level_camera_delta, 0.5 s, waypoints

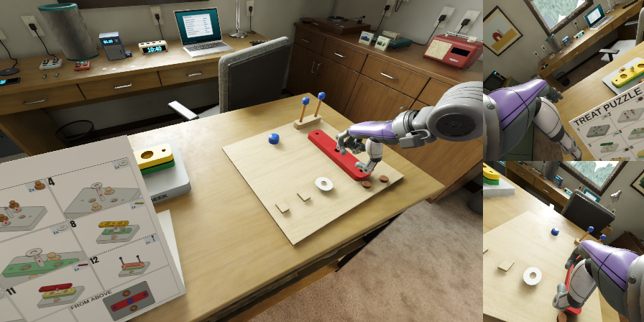R 270 358 351, -4 100 -2, -40 0 92, 20, tips 17 22 106, 17 71 107, 6 43 75, -10 40 66. L -512 93 44, 0 100 0, 46 0 -89, 96, tips 15 12 123, 21 -106 124, 4 -106 125, -13 -107 122. Base. Head -27 45. Camera 441, 0 71 70, 100 0 0

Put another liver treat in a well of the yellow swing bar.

R620542498502500495501t500500500i500500500m500500500r500500500 L500500500
